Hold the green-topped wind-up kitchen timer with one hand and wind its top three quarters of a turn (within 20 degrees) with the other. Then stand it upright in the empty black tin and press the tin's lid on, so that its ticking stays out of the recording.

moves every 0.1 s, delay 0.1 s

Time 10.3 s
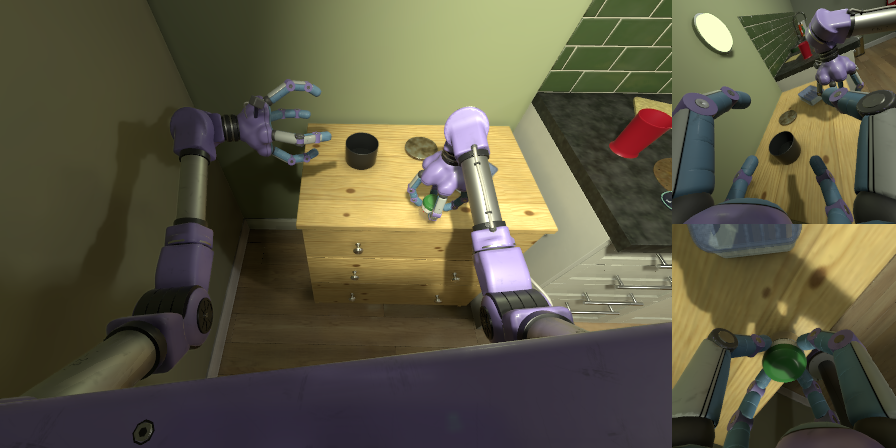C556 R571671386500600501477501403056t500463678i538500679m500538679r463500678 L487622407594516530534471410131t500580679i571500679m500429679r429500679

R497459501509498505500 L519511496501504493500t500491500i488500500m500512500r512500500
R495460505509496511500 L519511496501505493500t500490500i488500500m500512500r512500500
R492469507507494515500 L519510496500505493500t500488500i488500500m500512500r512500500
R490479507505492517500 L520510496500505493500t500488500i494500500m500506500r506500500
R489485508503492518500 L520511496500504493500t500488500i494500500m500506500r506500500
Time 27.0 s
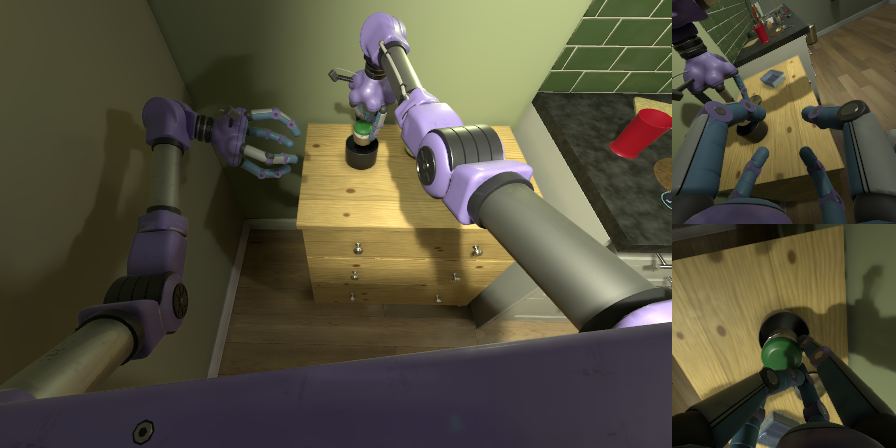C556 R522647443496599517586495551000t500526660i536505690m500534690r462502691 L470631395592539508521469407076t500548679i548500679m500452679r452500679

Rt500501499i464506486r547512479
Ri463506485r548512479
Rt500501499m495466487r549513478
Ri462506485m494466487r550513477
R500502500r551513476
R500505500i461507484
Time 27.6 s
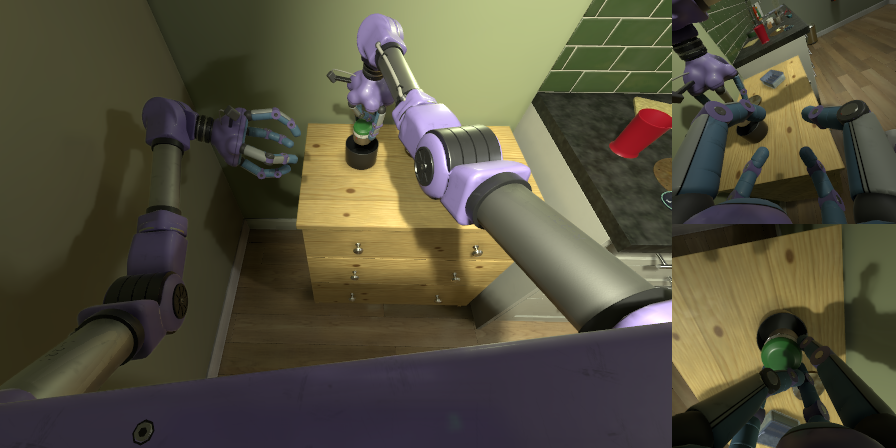C556 R522648443496598517586495552000t500526660i535505690m500534690r463502691 L470631395592539508521469407076t500548679i548500679m500452679r452500679

R500511500501500500500i460507484
R500516500502500500500i460507483
R500520496i459506483
R501519493500500500500t500500499m493466487r551514476
R503513485497500499500t500501499i458506482
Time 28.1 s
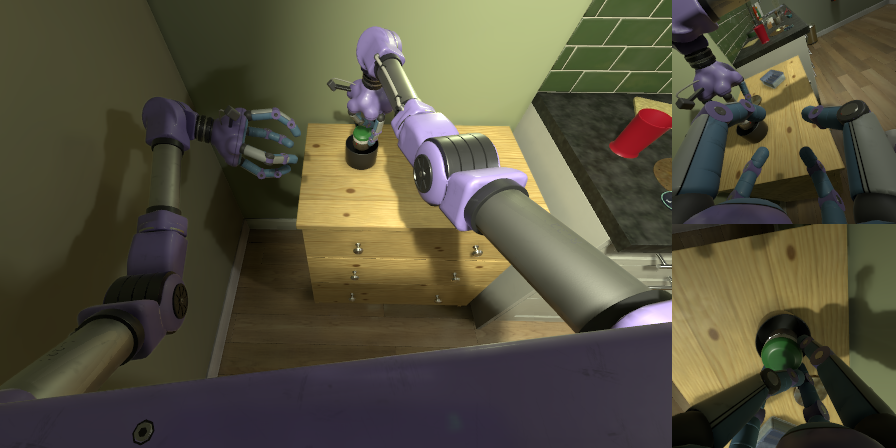C556 R522655442496598519586494551000t500526660i536505690m500534690r463502691 L470631395592539508521469407076t500548679i548500679m500452679r452500679

R505505479495500499500i457507482
R505501475494500499500i457507481
R506502475493500499500t500501499i456507481
R505501475492500498500m493466487r551514476
R505501476492500498500i455506480
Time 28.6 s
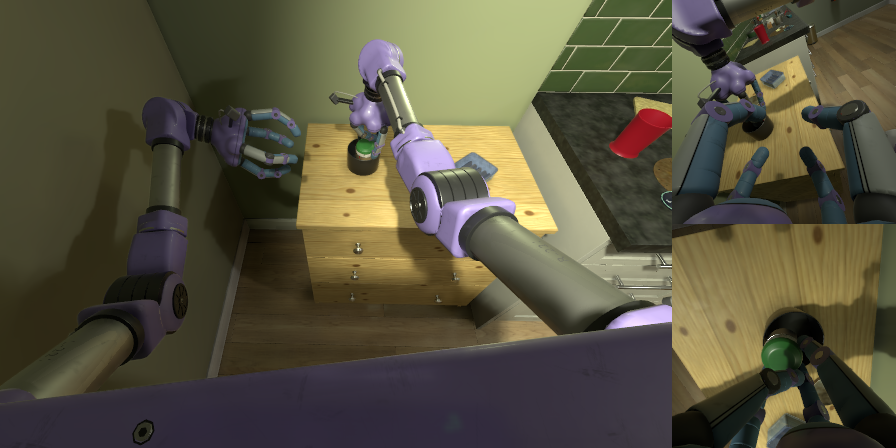C556 R525658430498600510585497552000t500526660i535505690m500534690r463503691 L470631395592539508521468407076t500548679i548500679m500452679r452500679

R504500480493500499500r551515476
R504501485495500499500i454506480
R503500491497500499500i454506479m492467487
R501500494498500500500
R500500497498500500500i453506478
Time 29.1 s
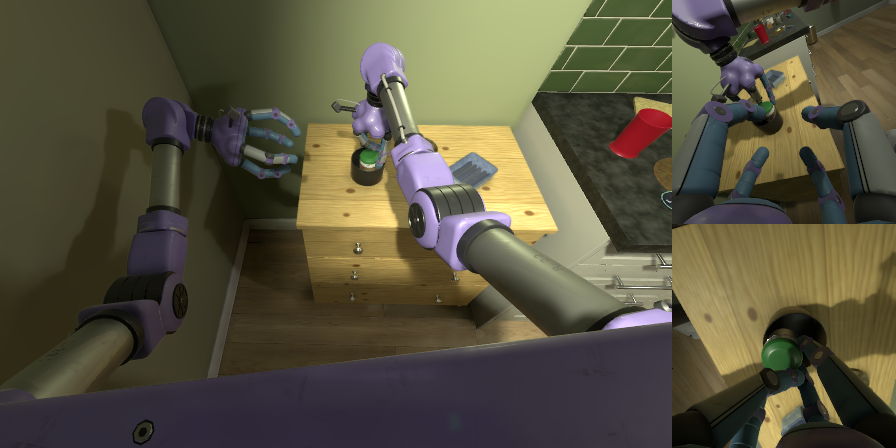C556 R527658422500600501585499552000t500526660i535505690m500535690r462503691 L470631395592539508521469407076t500548679i548500679m500452679r452500679

Rr552515475
Ri452506478
R500499500
Ri452506477
R499500503
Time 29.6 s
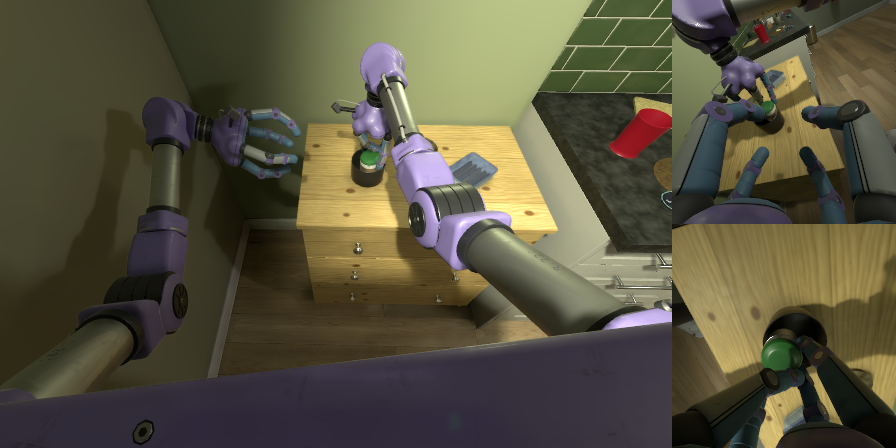C556 R526658421500600500585500552000t500526660i535505690m499535690r462504691 L470631395592539508521469407076t500548679i548500679m500452679r452500679

R499501506t500501499
R498502511
R497505513
R497514510
R499522504m492467488
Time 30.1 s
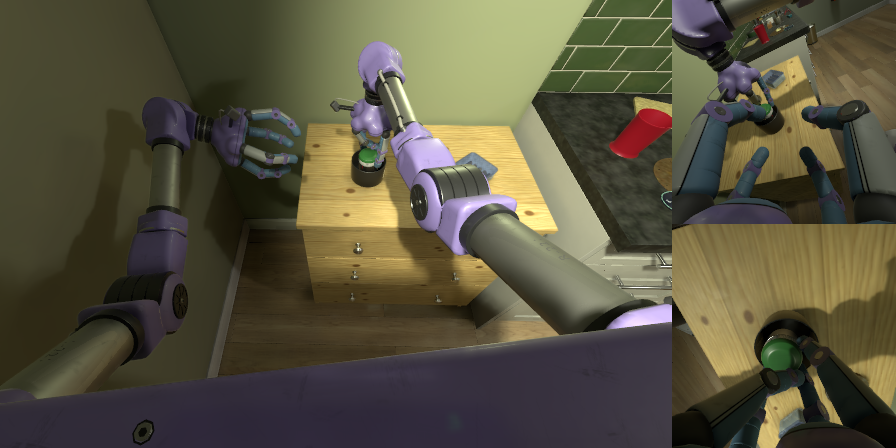C556 R525662426500600499585500552000t500526660i534505690m499535690r462504691 L470631395592539508521469407076t500548679i548500679m500452679r452500679

R500521500
R500513500t500502499
R499507501t500501499i452505477
R499503501t500502499m492466487
R500501500t500501499r552513475
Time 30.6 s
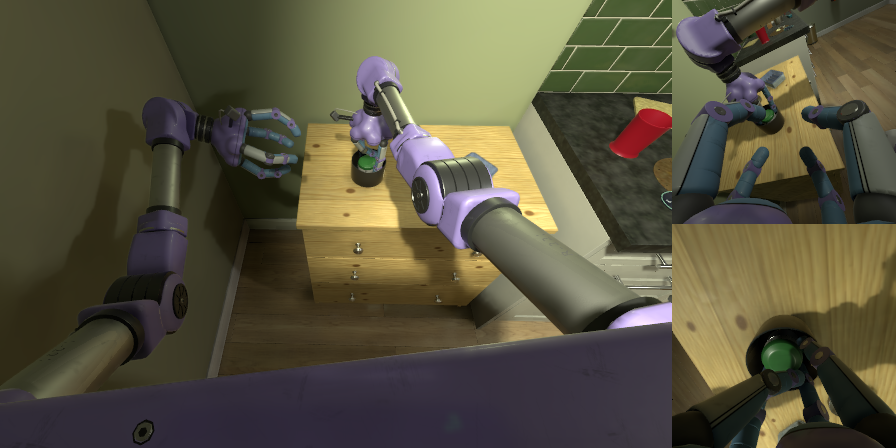C556 R525669427500600500585500552000t500527660i534506690m499536690r462504691 L470631395592539508521469407076t500548679i548500679m500452679r452500679

Rm492465487
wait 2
Ri506500501m500508501r494500501
hold
Rt500502499i506500501r494500501
Ri507500501m500507501r493500501
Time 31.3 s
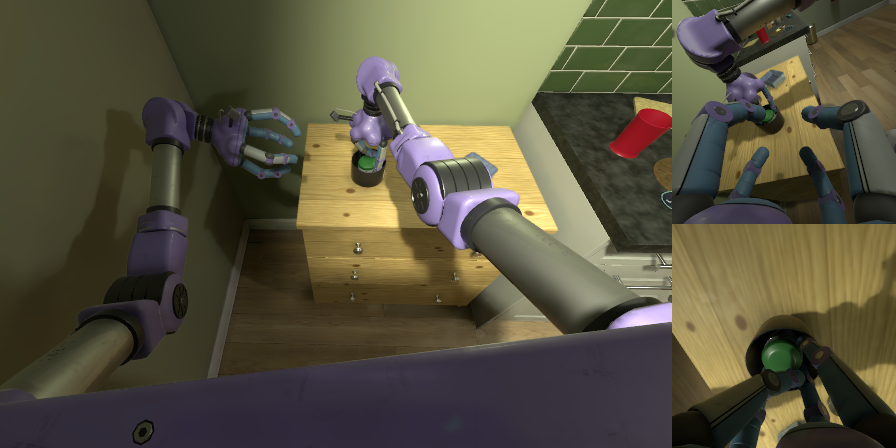C556 R525668426500600500585500552000t500527660i536506690m499539691r459505691 L470631395592539508521469407076t500548679i548500679m500452679r452500679

Ri507498501m500507501r493498501
Ri507496501r493496501
Ri507496501r497496500
Rt500501500i507496501m501507501r497496500
Ri507496501r497496500
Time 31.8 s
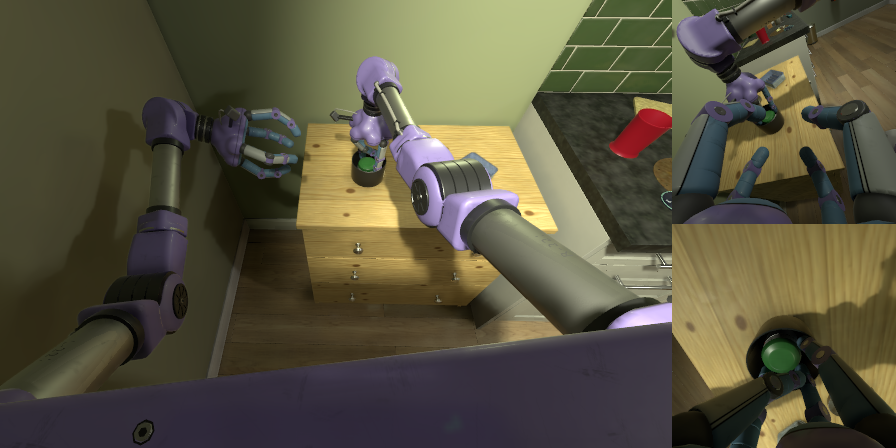C556 R525668427500600500585500552000t500528659i535506690m500540691r459503692 L470631395592539508521469407076t500548679i548500679m500452679r452500679

R500501500r493496501
hold
hold
R500500500
R500497500
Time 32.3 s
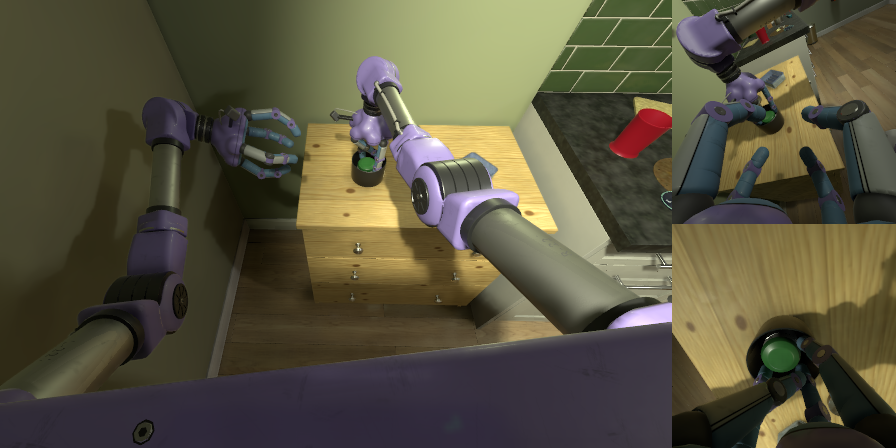C556 R525668427500600500585500552000t500529659i535506690m500541691r458501692 L470631395592539508521469407076t500548679i548500679m500452679r452500679

R500491500
R500485500i506496501m499507501r497501500
R500481500i506496501m499507501
R500480500i506497501m498507501r498504500
R500484500i506500501m499506500r493501501
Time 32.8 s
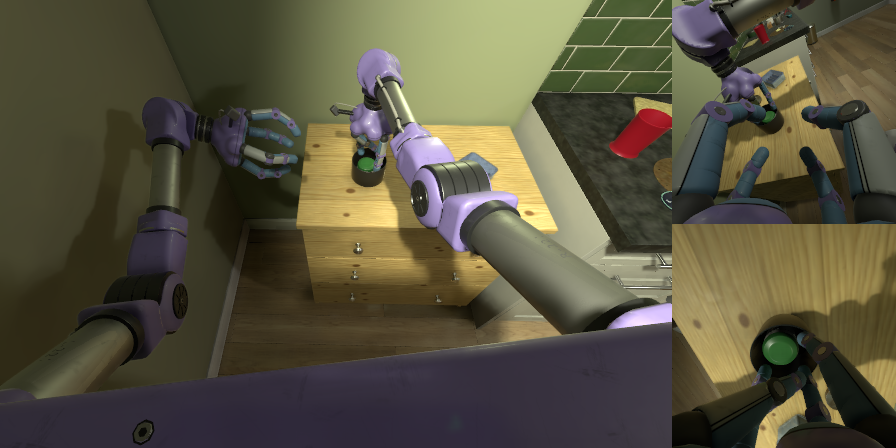C556 R525662426500600500585500552000t500529659i541500691m500549692r456502692 L470631395592539508521469407076t500548679i548500679m500452679r452500679

R500491500i506502501m500502500r494499501
Ri505501500m501503500r498498500
Ri502500500m501503500r498498500
R500500500i502499500m501503500r497499500
Rt500490508i507499500m500508500r488499500
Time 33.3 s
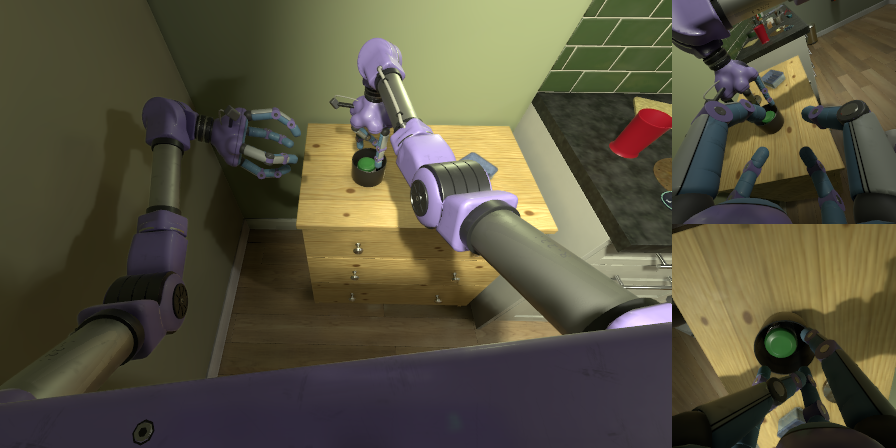C556 R525659426500600500585500552000t500529659i548501691m500548692r454501692 L470631395592539508521469407076t500548679i548500679m500452679r452500679

Rt500457525i524499499m500526499r472499499
Rt500420531i545500494m500546494r454499494
Rt500393517i552500488m500552489r445500487
Rt500406498i541500488m500538490r458500488
Rm500528488r473500488
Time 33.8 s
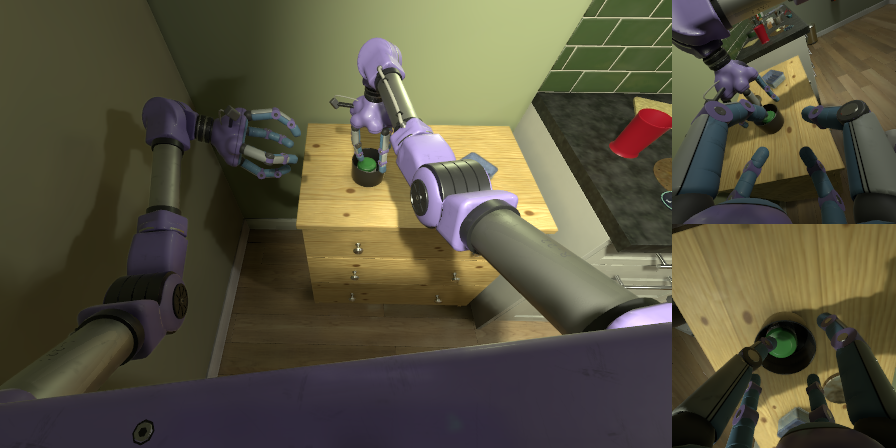C556 R525659426500600500585500552135t500434691i594500685m500589689r410500688 L470631395592539508521469407076t500548679i548500679m500452679r452500679

Rt500471490
Rr493500497
Rt500497497i499500499m500502498r500500499
R502499501501500500500t500512499i489500500m500489500r512500500
R505497503t500514500i488500500m500488500r512500500
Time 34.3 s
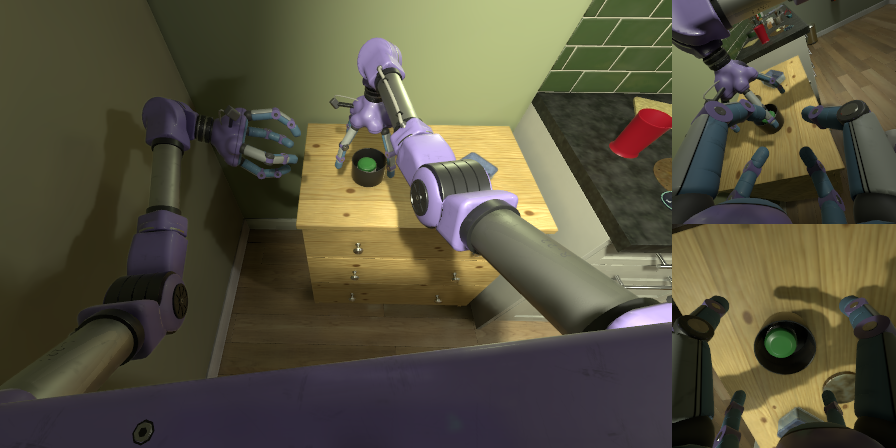C556 R525658427500600500585500552191t500395679i605500679m500606679r395500679 L470631395592539508521469407076t500548679i548500679m500452679r452500679

R512493507503499500500t500511500i489500500m500488500r511500500
R521488512505498500500t500506500i489500500m500489500r511500500
R532485517508497500500i489500500m500489500r511500500
R540484523511496500500t500504500i489500500m500489500r511500500
R544487526513496500500t500506500i489500500m500489500r511500500
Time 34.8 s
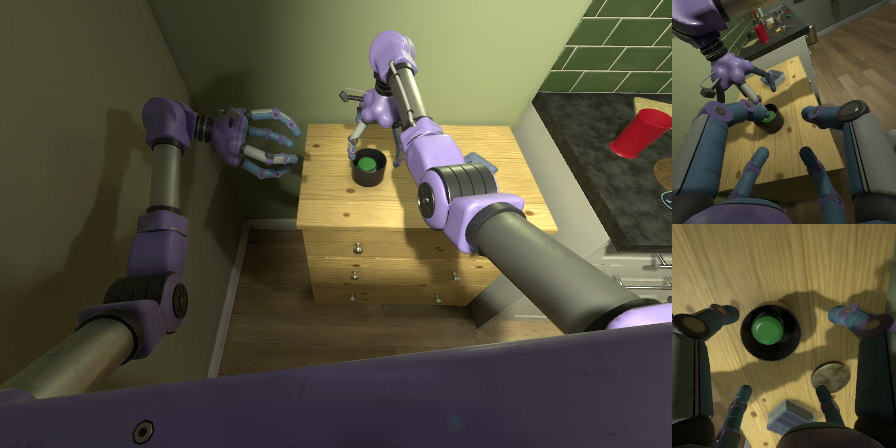C556 R538652434500599512583494555158t500408679i587500679m500587679r414500679 L470631395592539508521469407076t500548679i548500679m500452679r452500679

R547491527514496499500t500508500i489500500m500489500r511500500
R548499527515496498500t500508500i489500500m500489500r511500500
R547506527516496497500t500508500i489500500m500489500r511500500
R545513525517496497500t500509500i488500500m500488500r512500500
R543518523517496496500t500509500i488500500m500488500r512500500
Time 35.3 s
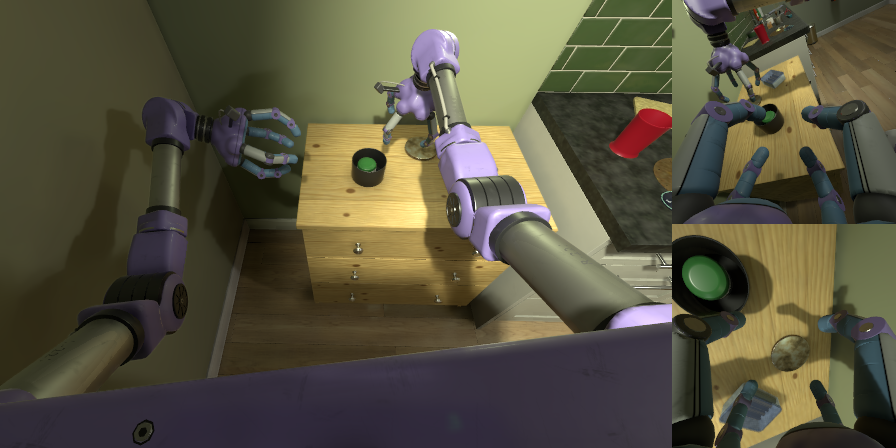C556 R560651448501594534579478558133t500419679i572500679m500572679r428500679 L470631395592539508521469407076t500548679i548500679m500452679r452500679

R536520519515496496500t500509500i489500500m500490500r510500500
R528519516513497497500t500509500i495500500m500495500r505500500
R518514511509499498500t500511500i496500500m500496500r504500500
R510510505506499499500t500507500m500498500
R504504503t500510498i482500496m500482496r518500496
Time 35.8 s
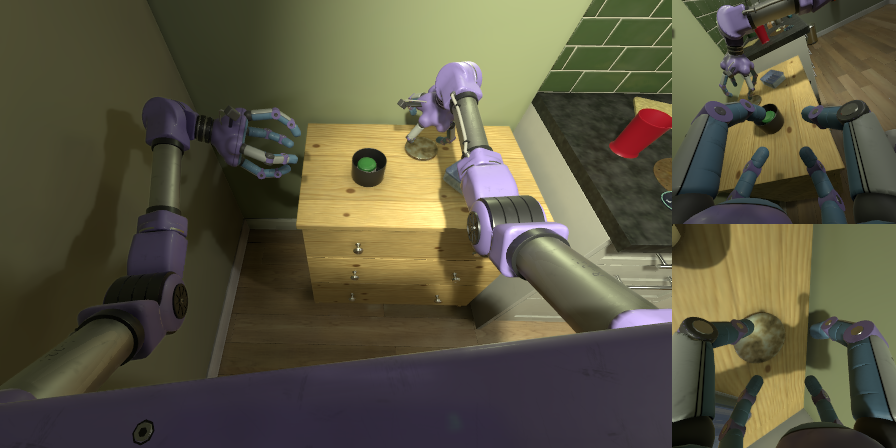C556 R576659457503585553574462555107t500435679i561500679m500561679r439500679 L470631395592539508521469407076t500548679i548500679m500452679r452500679

Rt500504500i499500500m500499500r501500500
Rt500503500
R499501499
Ri504500500
R499503501
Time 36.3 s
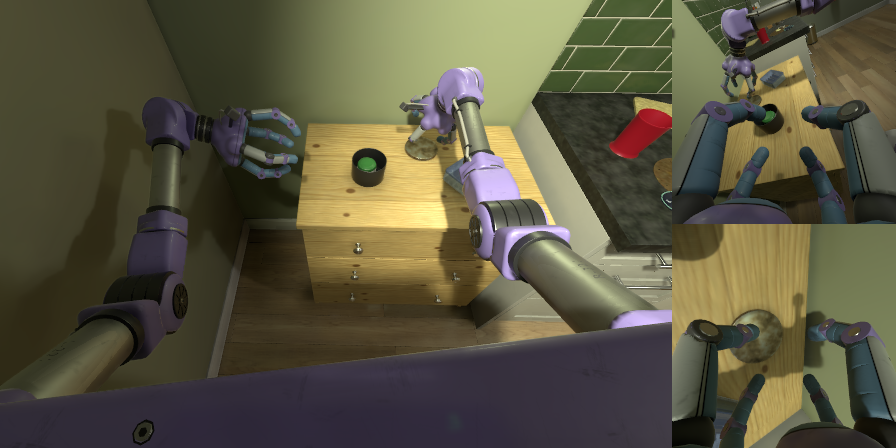C556 R576660458503583555574461555099t500440679i559500679m500559679r441500679 L470631395592539508521469407076t500548679i548500679m500452679r452500679

R499505503
R500511507501500500500
R501517511
R500522513
R500523513501500499500
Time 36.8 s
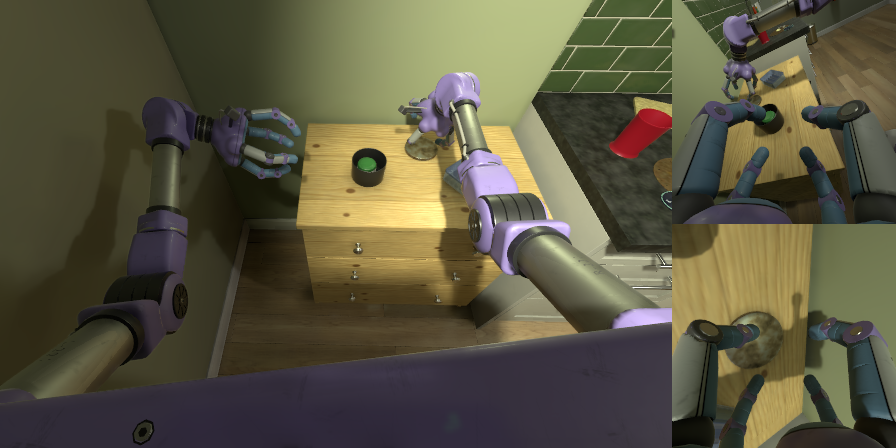C556 R576666461503583556574461555099t500440679i560500679m500559679r441500679 L470631395592539508521469407076t500548679i548500679m500452679r452500679

R500519508
R500513503501500500500
R500508500
R500505500
Rt500499500
